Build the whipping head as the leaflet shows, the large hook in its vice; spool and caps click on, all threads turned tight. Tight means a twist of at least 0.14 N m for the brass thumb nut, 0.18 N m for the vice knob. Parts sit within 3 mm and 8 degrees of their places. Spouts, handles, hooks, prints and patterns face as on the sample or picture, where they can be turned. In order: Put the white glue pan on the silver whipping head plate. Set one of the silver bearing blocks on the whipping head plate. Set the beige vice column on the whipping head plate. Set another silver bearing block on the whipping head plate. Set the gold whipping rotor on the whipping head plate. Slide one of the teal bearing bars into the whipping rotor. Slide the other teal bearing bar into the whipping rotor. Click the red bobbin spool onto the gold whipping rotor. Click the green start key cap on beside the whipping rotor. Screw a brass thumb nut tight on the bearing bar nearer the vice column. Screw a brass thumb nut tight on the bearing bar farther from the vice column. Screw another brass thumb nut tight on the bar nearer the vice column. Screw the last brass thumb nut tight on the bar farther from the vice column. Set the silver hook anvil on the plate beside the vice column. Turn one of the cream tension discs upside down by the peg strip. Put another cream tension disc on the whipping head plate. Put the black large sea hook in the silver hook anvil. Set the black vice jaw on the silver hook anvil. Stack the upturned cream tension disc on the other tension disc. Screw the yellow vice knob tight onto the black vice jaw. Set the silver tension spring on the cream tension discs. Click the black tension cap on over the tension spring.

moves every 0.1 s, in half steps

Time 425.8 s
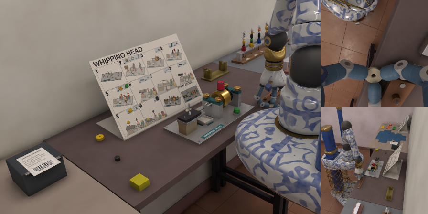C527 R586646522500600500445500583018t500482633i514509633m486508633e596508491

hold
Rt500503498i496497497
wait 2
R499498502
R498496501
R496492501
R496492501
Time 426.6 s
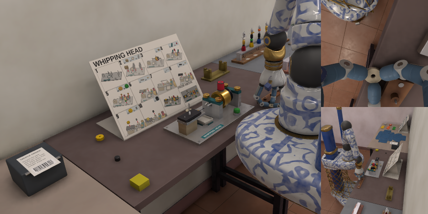C527 R586646522500600500445500583018t500481632i514508633m486508633e596508491

hold
R498498499
hold
hold
R498496501
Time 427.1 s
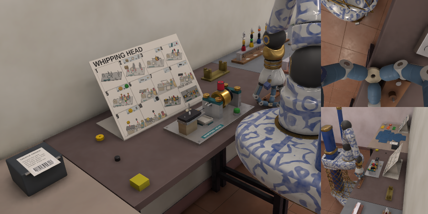C527 R585645522500600500445500583018t500481632i514508633m486508633e596507490

R495492505
R490486507
R485480510
R478470513
R476462512e503488476
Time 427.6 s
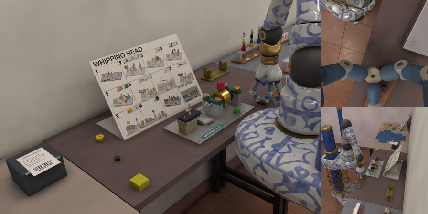C527 R582641524500600501445500583018t500481632i514508633m486508633e595506487

R483450508500494500500e505482460
R493436502500488500500
R488420499499484502500
R477410494498480501500
R451412489498476499500
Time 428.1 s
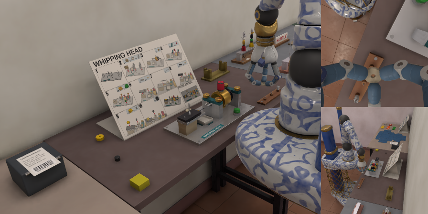C527 R578623524500600500436500577018t500481632i514508633m486508633e592499471

R425424485500476500500
R406450480500476500500
R396472479498476501500
R390490478498476501500
R388498477499476502500
